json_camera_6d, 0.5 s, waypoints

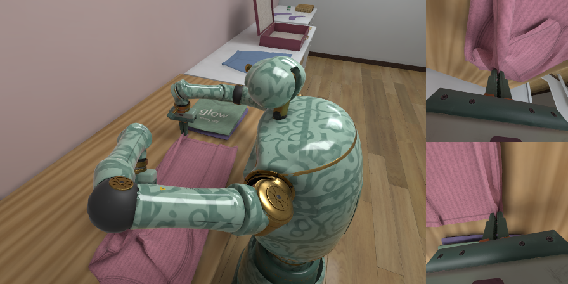R -132 -44 1165, -1 80 60, -96 -16 21, 4. L -224 198 728, -4 99 16, 100 5 -3, 4. Base. Camera 725, 2 -80 -61
{"right": {"position": [-0.132, -0.044, 1.165], "rotation": [-0.265, 0.574, -0.775, -0.964, -0.165, 0.208], "gripper": 0.004}, "left": {"position": [-0.224, 0.198, 0.728], "rotation": [0.037, -0.161, 0.986, 0.998, 0.049, -0.030], "gripper": 0.004}, "base": [0.000, 0.000, 0.000]}

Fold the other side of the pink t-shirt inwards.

{"right": {"position": [-0.122, -0.036, 1.168], "rotation": [-0.244, 0.578, -0.779, -0.970, -0.152, 0.191], "gripper": 0.002}, "left": {"position": [-0.177, 0.234, 0.737], "rotation": [-0.097, -0.155, 0.983, 0.995, -0.049, 0.090], "gripper": 0.002}, "base": [0.000, 0.000, 0.000]}
